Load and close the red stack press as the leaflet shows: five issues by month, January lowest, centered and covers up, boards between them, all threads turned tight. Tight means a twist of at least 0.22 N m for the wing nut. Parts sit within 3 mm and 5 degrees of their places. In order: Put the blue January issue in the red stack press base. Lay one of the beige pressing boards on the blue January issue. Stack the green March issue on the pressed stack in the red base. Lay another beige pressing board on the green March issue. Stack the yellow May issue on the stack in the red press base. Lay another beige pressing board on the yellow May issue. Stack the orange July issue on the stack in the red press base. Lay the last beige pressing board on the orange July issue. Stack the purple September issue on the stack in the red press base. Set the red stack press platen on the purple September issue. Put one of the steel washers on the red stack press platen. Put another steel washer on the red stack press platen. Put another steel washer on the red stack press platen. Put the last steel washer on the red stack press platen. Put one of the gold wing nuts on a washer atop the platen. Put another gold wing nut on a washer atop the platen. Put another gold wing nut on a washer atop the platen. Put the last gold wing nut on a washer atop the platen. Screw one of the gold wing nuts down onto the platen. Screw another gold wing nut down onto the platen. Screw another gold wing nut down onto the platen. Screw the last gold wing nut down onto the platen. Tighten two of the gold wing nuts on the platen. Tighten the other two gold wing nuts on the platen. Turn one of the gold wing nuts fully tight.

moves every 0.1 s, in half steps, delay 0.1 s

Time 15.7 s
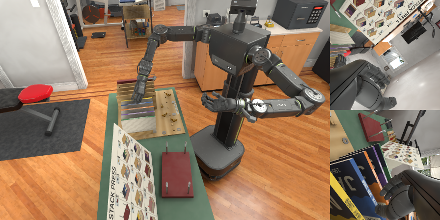C542 R457686477451587489517497402018t512524604i517555605m503555606r490555602l477557592e492627574 L540617396436424507576436496026t513480605i518442606m503442605r490441602l477439592e657642420

L471636555363510484500
L480634549380514485500
L487620539402516485500
L494600530423516488500
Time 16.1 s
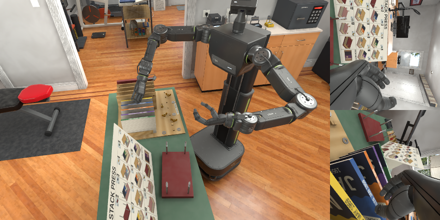C542 R457686477451587489517497402018t512524604i517555605m503555606r490555602l477557592e492627574 L535641406433457561573446542026t513480605i518442606m503442605r490441602l477439592e652649420

L498574523446512490500
L500546514468508495500
hold
L501506504494502499500
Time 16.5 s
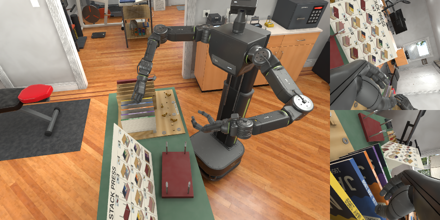C542 R457686477451587489517497402018t512524604i517555605m503555606r490555602l477557592e492627574 L535654410437482575574457552026t513480605i518442606m503442605r490441602l477439592e649651420

hold
hold
R502500503
R501502502
hold
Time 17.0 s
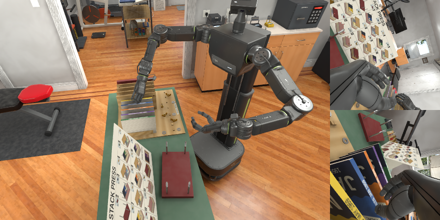C542 R457686477451587489517497402018t512524604i517555605m503555606r490555602l477557592e492627574 L535655410437483576574457552026t513480605i518442606m503442605r490441602l477439592e649652420

R500504500
R500506500499500503500
R500510500
R500516500
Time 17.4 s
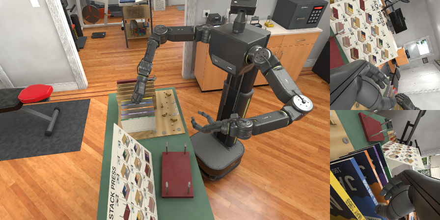C542 R457687477451587489517497402018t512524604i517555605m503555606r490555602l477557592e492628573 L535654410437483576574457552026t513480605i518442606m503442605r490441602l477439592e649652420

R501526502500498500500
R501536502
R501540502500500500500e501516487
R501536502
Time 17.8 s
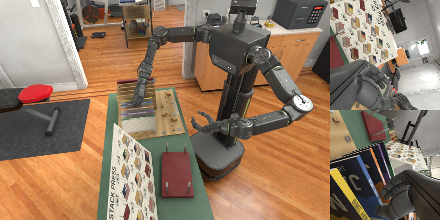C542 R457691477451586489518497402018t512524604i517555605m503555606r490555602l477557592e492630572 L535654410437483576574457552026t513480605i518442606m503442605r490441602l477439592e649652420

R502526503
R502514503 L502498503
R502506503
hold
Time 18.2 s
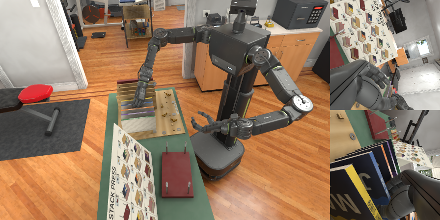C542 R457696476451586489517497402018t512524604i517555605m503555606r490555602l477557592e493632571 L535654410437483576574457552026t513480605i518442606m503442605r490441602l477439592e649652420

Rt500503500i500498500m500497500r500497500l500497500
Rt500505500i500495500m500494500r500495500l500495500
Rt500505500r500495500l500495500
Rt500505500i500495500m500494500r500495500l500494500
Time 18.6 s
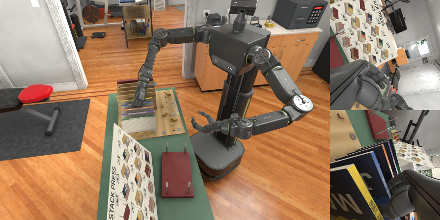C542 R457697476451586489517497402014t512526604i517553605m503552606r490552602l477554592e493632571 L535654410437483576574457552026t513480605i518442606m503442605r490441602l477439592e649652420

Rt500505500i500495500m500494500r500495500l500494500
Rt500503500i500495500m500498499r500495500l500494500
Rt500500499i500494500m500500499r500494500l500495500
Rt501509497i500497498m500497498r500498499l500495500
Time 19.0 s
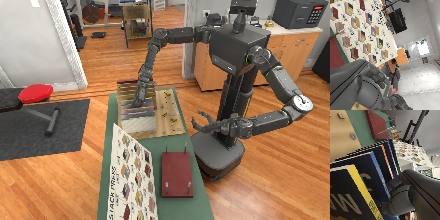C542 R457697476451586489517497402006t512529605i518548606m503547606r490547603l477547592e493632571 L535654410437483576574457552026t513480605i518442606m503442605r490441602l477439592e649652420

Rt502521492i499492496m500493498r500497499
Rt504531486i499488494m500491497r501496498
Rt504531485i499486494m501491496
hold
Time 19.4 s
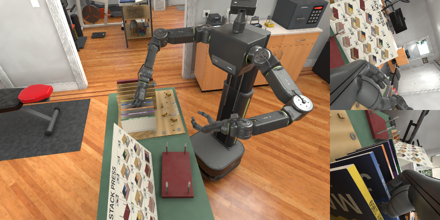C542 R457697476451586489518497402004t512530605i517546605m503546606r489546603l476542592e493632571 L535654410437483576574457552026t513480605i518442606m503442605r490441602l477439592e649652420

Ri499486493m501490495
hold
Rr500494497
R501496502
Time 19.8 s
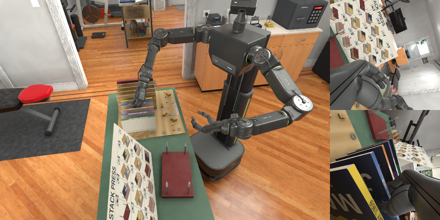C542 R457697477451586489518497402003t512530604i514546605m503546606r489546603l476542592e493632571 L535654410437483576574457552026t513480605i518442606m503442605r490441602l477439592e649652420

R501490502
R501476502
R502458503
R502436503
R502416503
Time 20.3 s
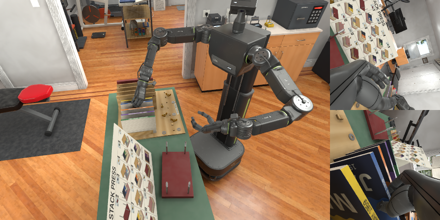C542 R457694476451586489518497402003t512530605i514546604m503546606r489546602l476542592e493631572 L535655410437483576574457552026t513480605i518442606m503442605r490441602l477439592e649652420

R503394501e502452511
R502380503t502528486i503484493r501498499e504444509
R502374503e505444508
R502376503e506452506
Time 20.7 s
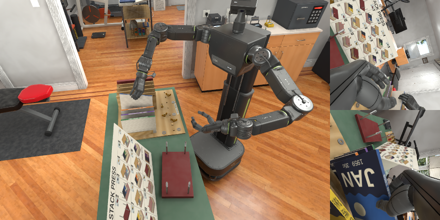C542 R457678476450586489517497402002t514532604i513548605m503545605r489543601l476542592e493623574 L535654410437483576574457552026t513480605i518442606m503442605r490441602l477439592e649652420

R501396502t500527486i503482492e506460498
R501422502
R501454502
Rt499527486i500483492m501490494r500499500
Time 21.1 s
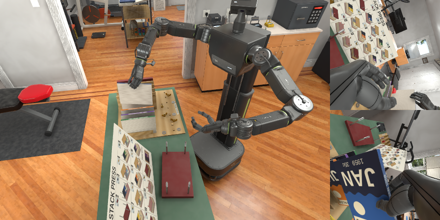C542 R457659477451586489517497402003t514532604i516548605m503546605r490544601l476542592e494615575 L535654410437483576574457552026t513480605i518442606m503442605r490441602l477439592e649652420

hold
Rt498527486i498485493
Rt499529486i494491497m501490495r501496498
hold
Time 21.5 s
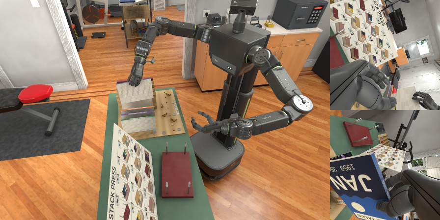C542 R457657476451586489517497402003t512529604i523544604m503545605r489546603l476542592e494614575 L535654410437483576574457552026t513480605i518442606m503442605r490441602l477439592e649652420

R507496500499502496500t502530486i497489495
R517492494498508489500t501528487i498484493m501489494r500497499
R531486482497516478500
R549478468496526464500
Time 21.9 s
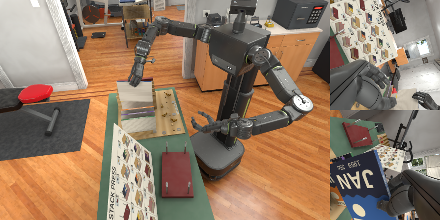C542 R458657476453587489516496401003t513531604i519548606m504546606r490545602l476542592e494614575 L535654410437483576574457552026t513480605i518442606m503442605r490441602l477439592e649652420

R563472457494534454500i495487494
R571470451491540446500t501529485i494489495m498489494r501495498e511478447
R572470453492542443500
R567470456492542441500i498487494
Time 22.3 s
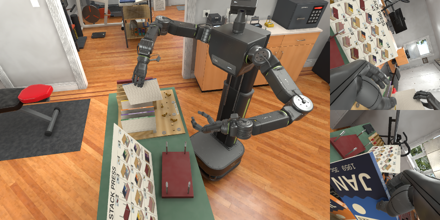C542 R467653469474596493496492400003t512530605i519546605m505546605r489546602l476542592e495611568 L535655410437483576574457552026t513480605i518442606m503442605r490441602l477439592e649652420

R559474462492542441500t502528486i499484492r500498499
R554476465492544441500
R550480470492544441500
R548482471491544442500t501526487i503482492r500498499
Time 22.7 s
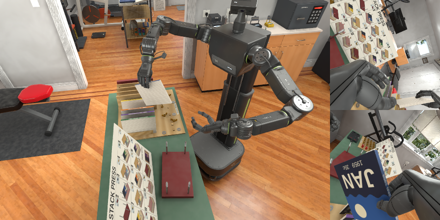C542 R479649461507599491468493406003t513532604i513548605m503545605r490543601l476542592e497609561 L535655410437483576574457552026t513480605i518442606m503442605r490441602l477439592e649652420

R548482471491542442500
R548482471491542442500e505500482
R551484472492542441500t499528487i497485494e506496484
R551484472492544441500t500529486i496488495m501491495
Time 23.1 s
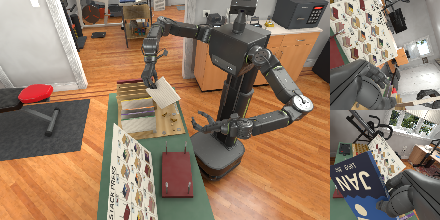C542 R488646455537591480444504417003t513530605i521546605m503545605r489544602l476542592e498609558 L535654410437483576574457552026t513480605i518442606m503442605r490441602l477439592e649652420

R551486472492542443500
R551488469492538448500
R552494466493530457500
R553504461495522470500
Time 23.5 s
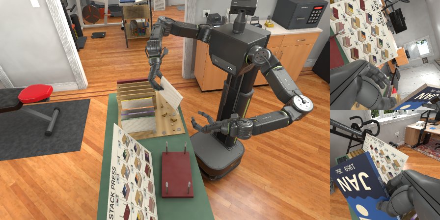C542 R498643449558573464430522433003t513530605i519547605m503545605r489544601l476542592e499608556 L535655410437483576574457552026t513480605i518442606m503442605r490441602l477439592e649652420

R548510464498514482500
R540510469499506491500i497486494r501496499
R526506481
hold
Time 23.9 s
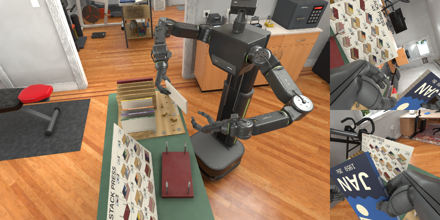C542 R506644441564564456427532440003t513530605i518547605m503545605r489544601l476542592e500608551 L535655410437483576574457552026t513480605i518442606m503442605r490441602l477439592e649652420

Ri501484493
hold
hold
hold
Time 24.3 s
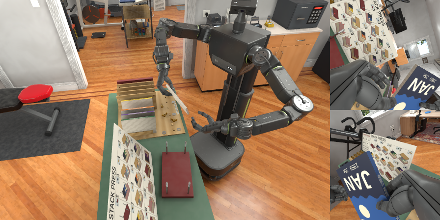C542 R507644440564563456427532440003t513531605i517548606m503545604r490542601l476542592e501609550 L535654410437483576574457552026t513480605i518442606m503442605r490441602l477439592e649652420

L495504508506502501500
L485508514509504503500
L474512522515508505500
L466512529517508503500
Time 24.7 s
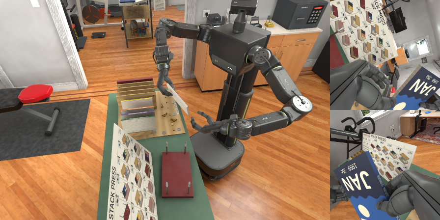C542 R508644440564563456427532440003t513530605i518547606m503545604r490542601l476542592e501609550 L534655411438481576575456550026t513480605i518442606m503442605r490441602l477439592e648653420

L465506535514508503500
L467496541508504502500t500496500i500504500m500503500r500503500l500503500
L467488545t500496499i500502499m500501499r500505500l500506500
R502498503 L470484546t501488497i500506498m500503499r500507500l500507500
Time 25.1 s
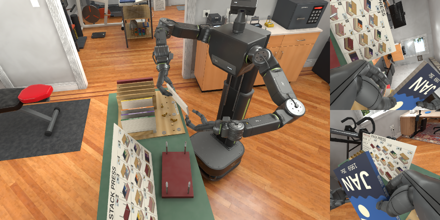C542 R507645440564563456427532440003t513530605i518547606m503545604r490542601l476542592e501609550 L528656416442473577578454543025t513480605i518442606m503442605r490441602l477439592e642657420

L476486537t500496500i500505500m500504500r500504500l500503500
Rt499528486r501497498 L484490527i500502501r500505500l500505500
L491494515t499501501i500502501m500504500r500505500l500505500
Lt499497500i500505500m500505500r500505500l500505500
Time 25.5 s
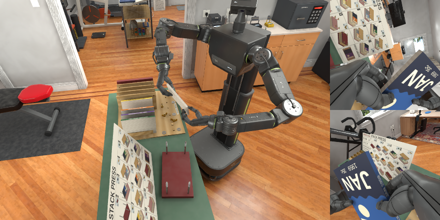C542 R507645440564563456427532439003t513530605i518547606m503545604r490542601l476542592e501609550 L524655422442473577578454542013t513473604i518448605m503446605r490448602l477446592e640657420

Lr500506500l500505500
Lt500496500i500505500m500504500r500506500l500505500
Lt500501500i500505500m500505500r500501499l500505500
R501498504r500498499 Li500505500m500505500
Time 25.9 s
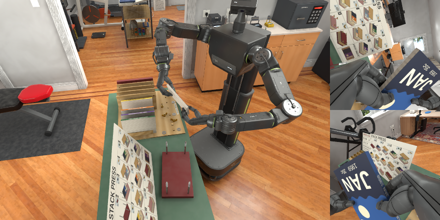C542 R508645440564563456427532440003t513530605i518548606m503545604r490542601l476542592e501609550 L523654423442473577578454543007t512472605i518452605m503451605r489453603l476452592e640657420

Lm500505500
Lt501493499i500503499m500501500r500501500l501504500
Lt502481494i499508496m500502498r500501500
Lt504471488i499512494m500504497r500502499
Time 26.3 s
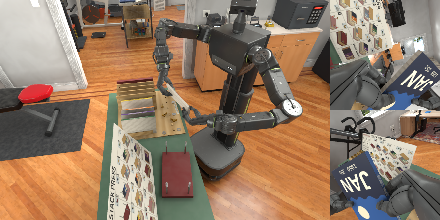C542 R507645440564563456427532439003t513530605i518547606m503545605r490543601l476542592e501609550 L523654423442473577578454543006t512474605i518456606m503455606r489453602l476456592e640657420

Lt504469485i499515493m501507496r501503499l501503499
Li499516492
Rt499515495i499491497m500496498r500499500 Lt503471486
Rt499500500i500499500m500499500r500501500 Li500517492m500508496
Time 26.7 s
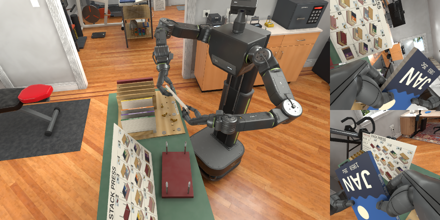C542 R507645440564563456427532440003t513531604i518548606m503545604r490542601l476542592e501609550 L523654423442473577578454543003t513471604i516455605m504455605r490455601l476457592e640657420

Rt500499500i500501500m500501500l500501500
Rt499498500m500502500r500502500l500502500
Rt499499499i500502499m500503499r500503500l500503500
Rt499498500i500502500m500503500r500504500l500504500
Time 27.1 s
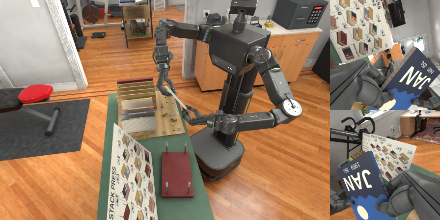C542 R507644440564563456427532440007t514528605i518550606m503546605r490543601l476543592e501609550 L523654423442473577578454543003t514471604i519455606m504455605r490456601l477458592e640657420

Rt499493499i500508499m500509500r500507500l500512500
Rt500494500m500508501r500508501l500513500
Rt500496500i500504500r500509501
hold
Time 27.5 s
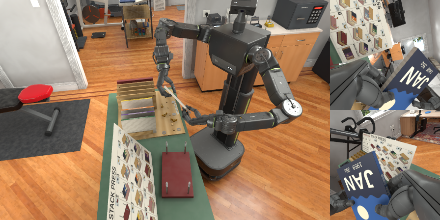C542 R507644440564563456427532439019t513523604i518556605m503554605r490550601l476553592e501609550 L523654423442473577578454543003t514471604i519455606m504455605r490456601l477459592e640657420

Ri500499500
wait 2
R501498504
R494492509 L501498502t501471486m500506497l502502499
R485484514 L504498499
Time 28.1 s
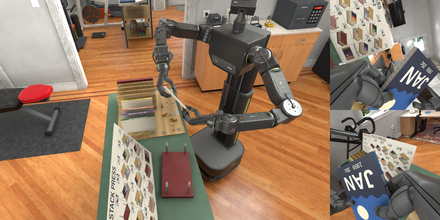C542 R507644440564563456427532439022t513522605i518556605m503556605r490556602l476558592e501609550 L523654423442473577578454543003t514471604i519455606m504455605r490456601l477459592e640657420

R473478525501498504500e497492514 L507504493502498499500
R461476535501494509500 L514510481507496496500l501501500
R448484548503484522500t500501500i500499500 L518522469515490490500
R438502562505472537500 L521532455522484483500
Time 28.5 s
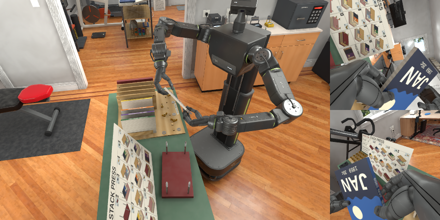C542 R503642443563565457427531439022t513522605i518557605m503556605r490556602l476558592e500608552 L524655421441472576577452543003t514471604i519455606m504455605r490456601l478459592e640657420

R429522575508460552500m500499500 L520544446531478475500
R425538582510454563500t500501500 L518550440536472472500
R425546587510450567500t500501500i500499500r499499500l500499500e484514549 L517554439540470469500
R425550590510448570500e485514553 L519556438541470468500
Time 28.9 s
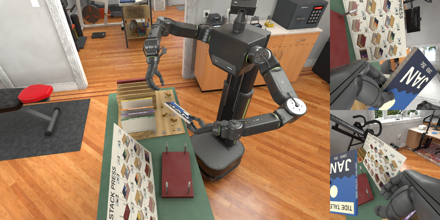C542 R491645455550582472435514426020t513523605i518556605m503555605r490556602l476558592e497610560 L527662411429469563565436542003t514471604i519455606m504455605r490456601l478459592e644655420

R425552590511446572500t500503499i500499500m500499500e487514556 L521556436541470468500
R426552589511446572500t500501500r500499500 L521558436539470468500
R428554590514446572500t500503500i500499500l501499500 L519560438537472469500i497518492l500501499
R426554591514446572500t500506498i500497499m500499499 L519562438538472470500
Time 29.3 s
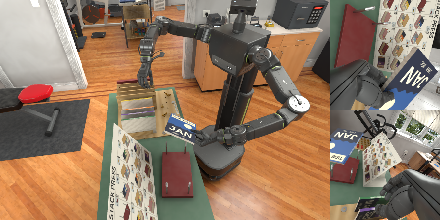C542 R477654470518598489459497409017t513525604i518555605m503554605r489555602l476557592e495612570 L529673399414472542544416533003t514471604i519455606m504455605r490456601l478459592e646651419

R426556591511446572500t500501500i500499500m500499500r500499500l500499500 L520562439536472472500
R427558593511446572500t500499500l500499500e498528573 L521562441535474473500
R433558587509452566500t500499500m500501500e500526567 L518552450530478476500
R444558575510458556500t500498500m500499500 L514540462521482481500
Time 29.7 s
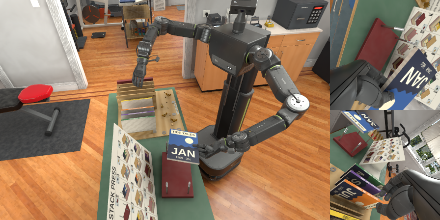C542 R463664486477597495493493401013t513527604i518553605m503553605r489554602l477556592e494617583 L532684387404480522524405519003t514471604i519455606m504455605r490456601l477459591e643649418

R458556556507470541500 L508524476514488488500
R475556535505480526500t500499501m500499500
R489554519
R497552507 L503498501
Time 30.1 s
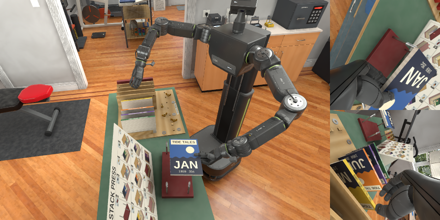C542 R454674496453588492515499401015t513526604i518553605m503553605r489554602l477555592e494622591 L534690381402487512514402510003t514471604i519455606m504455605r490456601l477459591e641648417

R501544504501500502500
R501534502 Lt500471486i497518491
R502522503
hold
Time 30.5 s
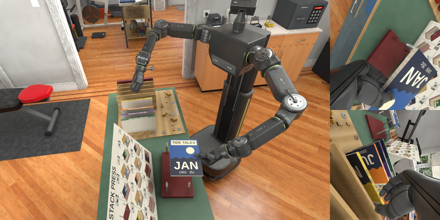C542 R453682497451587492516500401015t513526605i518553605m503553605r489554602l477555592e494625591 L534690381402487512514401510003t514471604i519455606m504455605r490456601l477459591e641648417

hold
hold
hold
R503506501 L502506503501500497500
R504516502 L502516503502502496500
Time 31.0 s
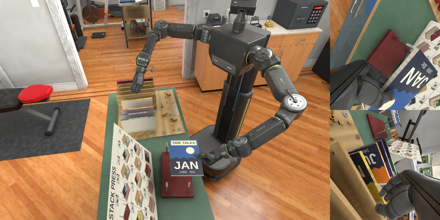C542 R453684497451587492516500401015t513526605i518553605m503553605r489554602l477555592e494626591 L534690381402487512514401510003t513471604i519455606m504455605r490456601l477459591e641648417

R504530502 L502530503505504492500t500471486i497518491l499500500
R504540502 L502544503506504491500
R503546501e497516485 L502560503505504485500
R503546501e497514485 L502570503504502481500l501501500
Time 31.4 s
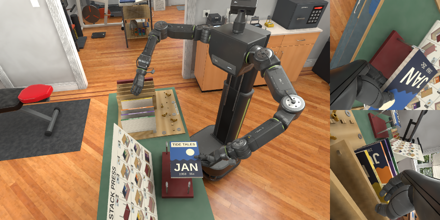C542 R454688497451587492516500401015t513526605i518553605m503553605r489554602l477555592e493628590 L534695381401491514510401507003t513471604i518455606m504455605r490456601l476458592e639650417

R501536502 L499576503501500476500
R502526503t500503500i500497500m500498500r500498500l500497500 L499576503500500474500
Rt500505500i500495500m500496500r500496500l500494500 L499566503499500477500
R502504503t500505500i500495500r500496500 L498552504500500481500t500478491i499514494m500505498
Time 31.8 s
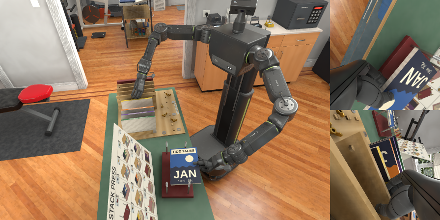C542 R454695497451587492516500401014t513526605i518553605m503552605r489553602l477555592e493630589 L534708381401503515498400506003t513471604i517455606m504455605r490456601l477458592e633653418

Rt500505500i500495500m500496500r500496500l500494500 L499532503500498486500t500492498i500505498m500502499
Rt500505500i500495500m500496500r500495500l500494500 L499516503t500501500i500499500m500499500r500499500l500499500
Rt500505500i500495500m500496500l500494500 Lt500501500i501499500r500498500l500498500
Rt500503499i500498499m501500500r500494500 L501500502t500501499i500498500m500498500r500497500l500498500
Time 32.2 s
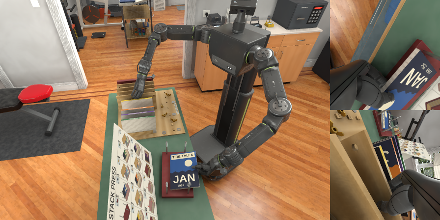C542 R454696497451587492516500401004t513531605i518548606m503548605r489548602l476547592e493630589 L534716381402513514488401506005t513473605i517454606m503455605r490456601l477458592e629654418

R501496502t501514494i499494497m500498498l501498499 L501498502499500498500t500502500i500498500m500497500r500497500l500497500
R501492502t503525488i499489495m500496497r501497499 L501498502499500496500t500505500i500493500m500493500r500494500l500495500
R501478502t504532483i499486493m500493496r501495498l501499499 L498498501503500486500t500509500i500489499m500489500r500492500l500483500
R503458501t504530484m500494497 L497498502504500476500i500485498m500488500r500488501
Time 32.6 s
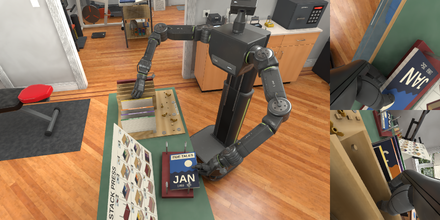C542 R454696497451587492516500401002t513532605i518546605m503546604r489545603l476545592e493630589 L534716381402514514487401506012t513475605i517451606m503451605r490452601l477455592e628653418

R504434502 L494498502504498466500i500491499m500492500l500488500
R502416503t502529485 L492500503504498459500t500501500i500496500r499493500l500493499e440464496
R502394503 L492504503505498456500i500501501r499496500l500497500e429468501
R503382501i494485493 L491506501505498456500r499499500l500498500
